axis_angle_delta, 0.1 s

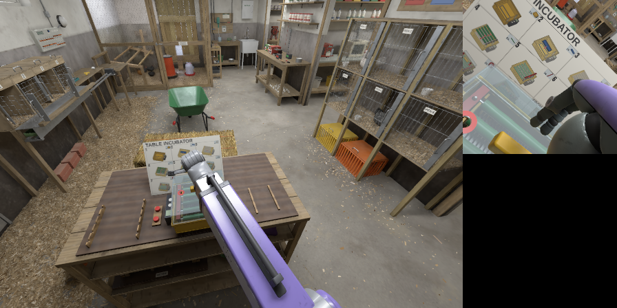R 649 131 1084, 0 -3 -100, 100 -8 0, 33, tips 15 23 122, 24 71 123, 6 71 123, -8 30 74, -18 31 65. Base. Camera 38 146 1696, 75 -23 -62, -29 -96 0

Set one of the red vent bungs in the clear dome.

position: 0.7 3.3 1.6; rotation: 0.13 -0.02 0.99 3.6; gripper: 3.3; thumb: 0.0 0.0 0.0; index: 0.0 0.1 0.0; middle: 0.0 0.0 0.0; ring: 0.0 0.1 0.3; little: 0.0 0.1 0.2
base: 0.0 0.0 0.0
